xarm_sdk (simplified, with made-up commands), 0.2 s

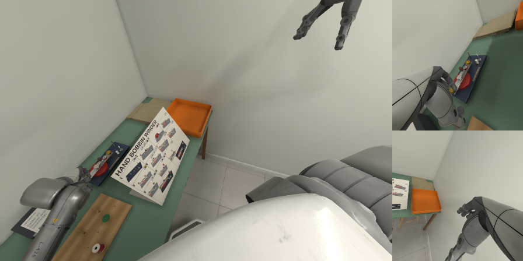R 383 -584 615, 0 0 -100, 100 0 0, 104, tips 9 -10 133, 25 112 135, 7 113 135, -11 113 131. L 535 306 118, 1 -3 -100, -99 -16 -1, 27, tips 15 -22 123, 17 -83 125, 6 -47 80, -11 -43 71. Base. Camera 123 -36 736, 59 -29 -76, -45 -90 0
right.set_servo_cartesian([383.3, -583.7, 615.1, -179.9, -0.2, 90.0])
right.set_gripper_position(850)
right.move_thumb(8.8, -10.0, 133.1)
right.move_index(24.9, 112.2, 134.9)
right.move_middle(6.5, 112.7, 135.3)
right.move_ring(-11.4, 113.1, 131.3)
left.set_servo_cartesian([535.0, 306.2, 117.6, -179.7, -2.1, -80.5])
left.set_gripper_position(222)
left.move_thumb(14.9, -21.7, 123.1)
left.move_index(16.6, -82.7, 125.4)
left.move_middle(6.2, -47.1, 79.9)
left.move_ring(-10.6, -43.4, 71.0)
base.move(0.0, 0.0, 0.0)

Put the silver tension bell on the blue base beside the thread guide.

right.set_servo_cartesian([383.3, -583.6, 615.3, -179.9, -0.1, 90.0])
left.set_servo_cartesian([487.9, 332.1, 117.8, -180.0, -2.5, -80.5])
left.set_gripper_position(250)
left.move_thumb(14.3, -17.6, 124.2)
left.move_index(16.7, -81.0, 123.6)
left.move_middle(7.2, -47.2, 79.9)
left.move_ring(-10.6, -43.5, 71.9)
